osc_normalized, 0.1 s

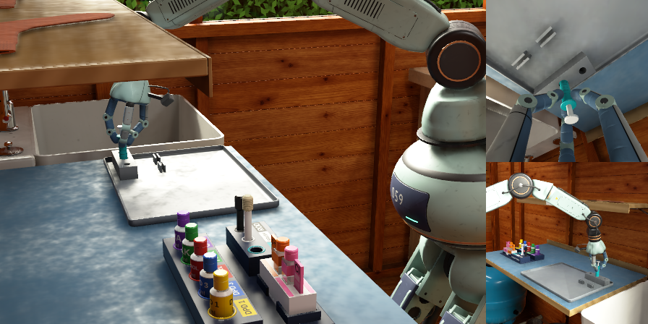R 612 -317 79, 24 0 -97, 89 39 22, 13, tips 0 -14 146, 13 8 147, -13 7 146. Base. Camera 778 1164 512, -27 -91 -32, -96 29 -1

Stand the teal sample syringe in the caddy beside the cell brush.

[0.001, 0.000, 0.072, 0.000, 0.000, 0.000, 1.00, 0.000, 0.000, 0.000, 0.000, 0.000, 0.000, 0.000, 0.000, 0.000, 0.000, 0.000, 0.000]
